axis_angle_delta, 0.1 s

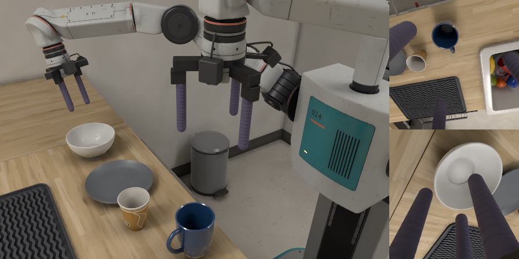R 626 -578 150, -14 27 -95, -97 14 18, 52. L 513 21 342, 0 0 -100, 0 100 0, 116. Camera 831 442 652, -46 -72 -52, -85 53 1

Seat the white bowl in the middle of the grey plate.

right position: 1.7 -0.5 -1.8; rotation: 0.22 -0.11 0.97 6.2
left position: 0.1 0.0 0.0
